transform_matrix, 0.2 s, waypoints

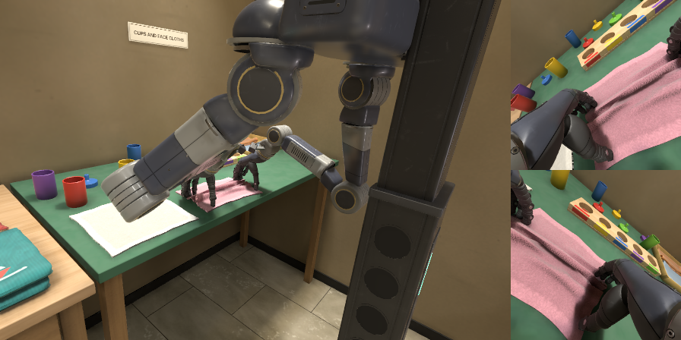R 449 -187 17, 1 4 -100, 100 0 1, 84, tips 15 -4 124, 21 94 126, 4 96 125, -13 95 122, -28 96 107. L 459 15 18, 1 -4 -100, -100 0 -1, 86, tips 14 5 124, 21 -95 126, 4 -98 125, -13 -95 122, -27 -92 108. Base. Camera -192 569 417, 59 -74 -33, -77 -64 7
right matrix: 0.002 1.000 0.011 0.449 0.999 -0.003 0.040 -0.187 0.040 0.011 -0.999 0.017; gripper: 0.084; thumb: 0.015 -0.004 0.124; index: 0.021 0.094 0.126; middle: 0.004 0.096 0.125; ring: -0.013 0.095 0.122; little: -0.028 0.096 0.107
left matrix: -0.005 -1.000 0.009 0.459 -0.999 0.004 -0.045 0.015 0.045 -0.009 -0.999 0.018; gripper: 0.086; thumb: 0.014 0.005 0.124; index: 0.021 -0.095 0.126; middle: 0.004 -0.098 0.125; ring: -0.013 -0.095 0.122; little: -0.027 -0.092 0.108
base: 0.000 0.000 0.000

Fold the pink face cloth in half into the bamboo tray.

right matrix: 0.002 1.000 0.011 0.446 0.999 -0.003 0.041 -0.187 0.041 0.011 -0.999 0.015; gripper: 0.095; thumb: 0.014 -0.009 0.123; index: 0.021 0.095 0.125; middle: 0.003 0.102 0.124; ring: -0.013 0.094 0.122; little: -0.028 0.097 0.107
left matrix: -0.005 -1.000 0.009 0.456 -0.999 0.004 -0.045 0.015 0.045 -0.009 -0.999 0.018; gripper: 0.095; thumb: 0.014 0.009 0.123; middle: 0.004 -0.105 0.124; ring: -0.013 -0.094 0.122; little: -0.027 -0.095 0.107
base: -0.001 0.000 0.000
